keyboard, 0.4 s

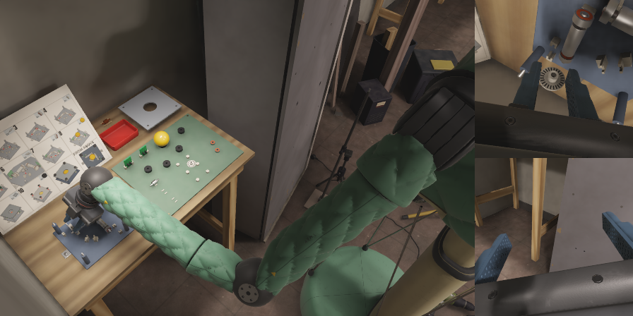R 548 1290 892, -97 14 17, 11 -34 93, 110. L -470 1056 584, -53 84 -15, 72 35 -60, 30. Base. Camera 1983, 2 78 63, 100 -3 0

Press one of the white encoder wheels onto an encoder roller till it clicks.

L> a10 f25 s11 k2 e1 j1 x30
